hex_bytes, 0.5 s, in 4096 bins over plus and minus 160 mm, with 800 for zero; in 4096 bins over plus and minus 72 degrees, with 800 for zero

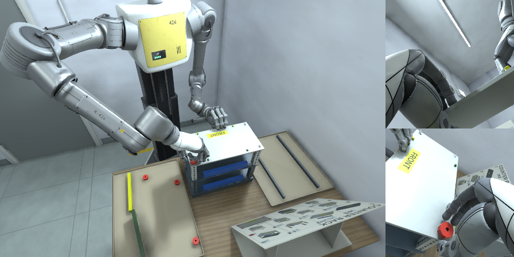R -16 592 437, 1 100 0, 100 -1 5, 34, tips 14 26 134, 26 75 136, 7 76 136, -11 43 71. L 101 600 598, 28 9 -96, -2 100 9, 25, tips 11 -2 133, 22 -42 120, 5 -43 116, -11 -41 117. Base. Camera 871, -2 71 71, 100 2 0

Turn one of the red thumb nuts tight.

82E7486807FD80C790ABD8008008008008008008008008008008008007FC802803800800800C418008008008008008008008008007E67CA7D8800800800
